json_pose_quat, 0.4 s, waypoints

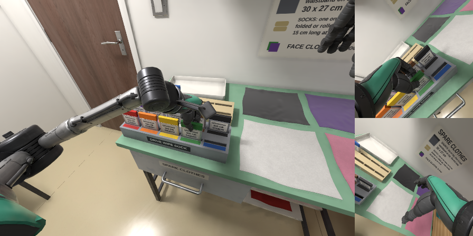R 511 -145 1129, 0 0 -100, 100 0 0, 96, tips 15 -12 123, 21 106 124, 4 106 125, -13 107 122, -28 104 102. L 488 115 916, 9 -2 -100, -96 26 -9, 9, tips 16 -35 124, 20 -60 126, 4 -57 126, -13 -53 122, -28 -55 109. Base. Head 20 30. Camera 176 31 1231, 69 30 -66, 33 -94 -7
{"right": {"position": [0.511, -0.145, 1.129], "rotation": [0.000, -0.707, -0.707, 0.000], "gripper": 0.096, "thumb": [0.015, -0.012, 0.123], "index": [0.021, 0.106, 0.124], "middle": [0.004, 0.106, 0.125], "ring": [-0.013, 0.107, 0.122], "little": [-0.028, 0.104, 0.102]}, "left": {"position": [0.488, 0.115, 0.916], "rotation": [0.029, -0.609, 0.792, -0.033], "gripper": 0.009, "thumb": [0.016, -0.035, 0.124], "index": [0.020, -0.060, 0.126], "middle": [0.004, -0.057, 0.126], "ring": [-0.013, -0.053, 0.122], "little": [-0.028, -0.055, 0.109]}, "base": [0.000, 0.000, 0.000], "head": [0.349, 0.523]}

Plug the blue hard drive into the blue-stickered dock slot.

{"left": {"rotation": [0.029, -0.610, 0.792, -0.032], "gripper": 0.032, "thumb": [0.015, -0.024, 0.124], "index": [0.020, -0.071, 0.125], "middle": [0.004, -0.069, 0.126], "ring": [-0.013, -0.068, 0.122], "little": [-0.028, -0.069, 0.109]}}
